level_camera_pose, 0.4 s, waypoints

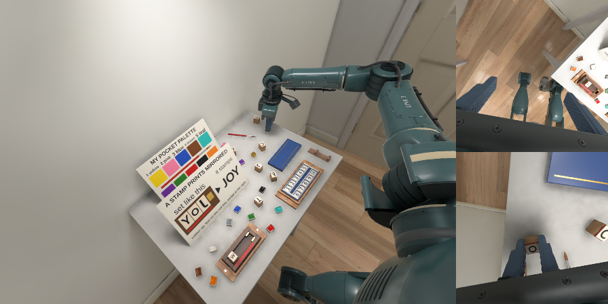R 116 593 616, 0 100 0, -32 0 -95, 21. L -129 371 -79, 0 100 0, 27 0 96, 110. Base. Camera 623, -6 77 63, 100 8 0
R529648404500600500468500405021 L468593230500600500527500596110 B500500500

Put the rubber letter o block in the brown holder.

R526640393499600500479500402000
